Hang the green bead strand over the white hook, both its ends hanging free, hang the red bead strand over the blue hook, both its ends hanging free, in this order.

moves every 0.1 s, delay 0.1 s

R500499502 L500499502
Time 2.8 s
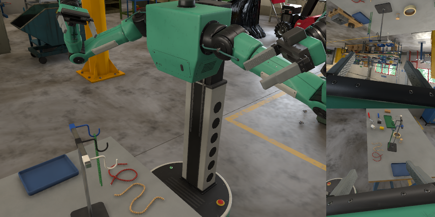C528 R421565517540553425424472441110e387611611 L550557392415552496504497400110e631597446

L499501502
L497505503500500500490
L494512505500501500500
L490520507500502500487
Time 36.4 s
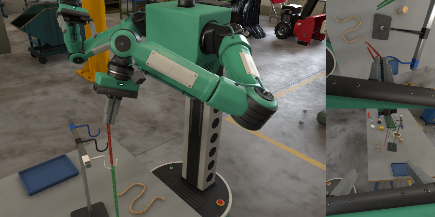C528 R421565517540553425424472441110e387610611 L462600413476594477414468459004e560587414

hold
hold
hold
hold
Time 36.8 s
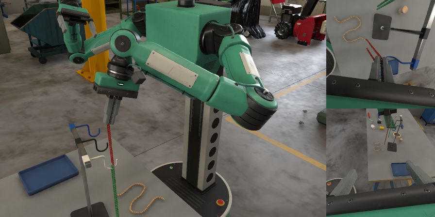C528 R421565517540553425424472441110e387610611 L462600413476594477414468459004e560587414

hold
hold
hold
L497499499
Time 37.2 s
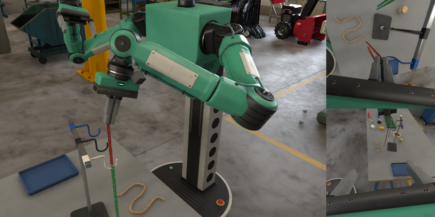C528 R421565517540553425424472441110e387610611 L462600413476594477414468459004e560587414

L494499497499499500500
L490499495
L487499494
L487499495
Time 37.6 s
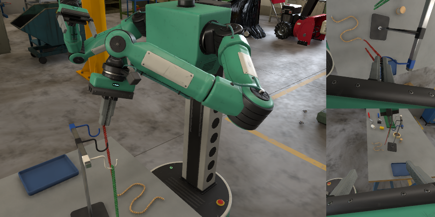C528 R421565517540553425424472441110e387610611 L459600411476594476415468459004e558586414

L488500498
L490500504500500501500
L493501510
L494504511
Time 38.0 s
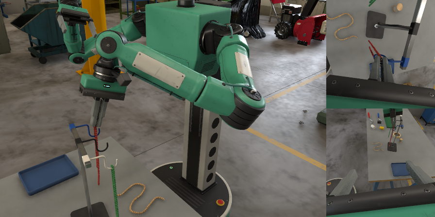C528 R421565517540553425424473441110e387610611 L453601411475594477415467459004e553586415

L495507509
L497510505
L499513501
L500512500
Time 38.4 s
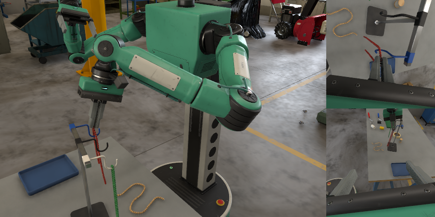C528 R421565517540553425424472441110e387610612 L451605414475594476415467459004e551588415

L501508500
L501504500
hold
hold
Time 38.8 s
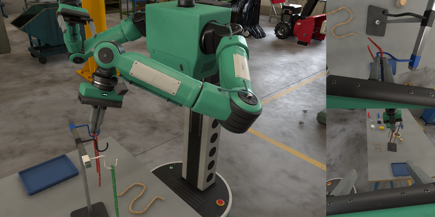C528 R421565517540553425424472441110e387610612 L451608414475594476415467459004e551590416

hold
hold
hold
hold
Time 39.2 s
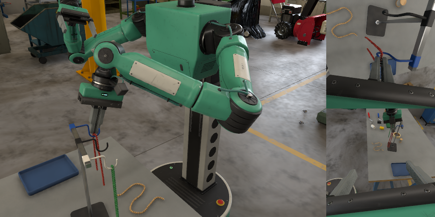C528 R421565517540553425424472441110e387610612 L451608414475594476415467459004e551590416

hold
hold
hold
hold
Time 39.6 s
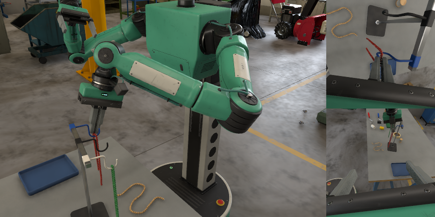C528 R421565517540553425424472441110e387610611 L451608414475594476415467459004e551590416

hold
hold
hold
hold
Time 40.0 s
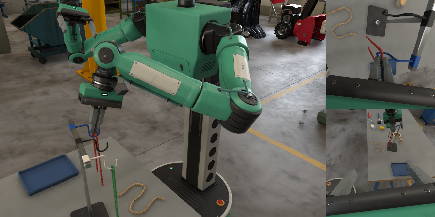C528 R421565517540553425424472441110e387610611 L451608414475594476415467459004e551590416

hold
hold
hold
hold
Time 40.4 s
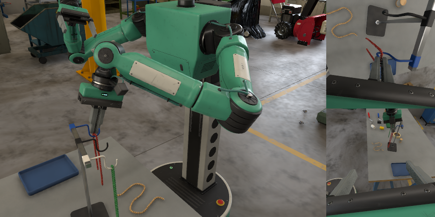C528 R421565517540553425424472441110e387610611 L451608414475594476415467459004e551590416

hold
hold
hold
hold
